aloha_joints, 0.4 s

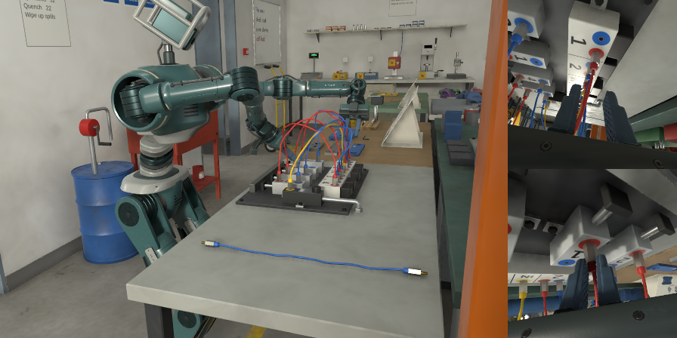R joints 100 -14 -117 97 -135 51 -87, 394 216 88, 50 47 -73, -69 73 -1, 11. L joints 86 39 -82 29 -58 97 82, 593 345 159, -2 -63 -78, 100 -2 -1, 28. Torso joints 418. Base. Camera 794 -1314 469, -33 91 -26, 94 33 -3
[1.495, 0.672, -1.434, 0.512, -1.010, 1.689, 1.430, 0.25, 1.742, -0.239, -2.034, 1.690, -2.353, 0.897, -1.510, 0.10, 0.418, 0.000, 0.000, 0.000]

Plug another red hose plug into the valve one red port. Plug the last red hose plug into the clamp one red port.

[1.493, 0.673, -1.433, 0.515, -1.010, 1.688, 1.430, 0.25, 1.741, -0.243, -2.032, 1.687, -2.349, 0.904, -1.506, 0.26, 0.419, 0.000, 0.000, 0.000]
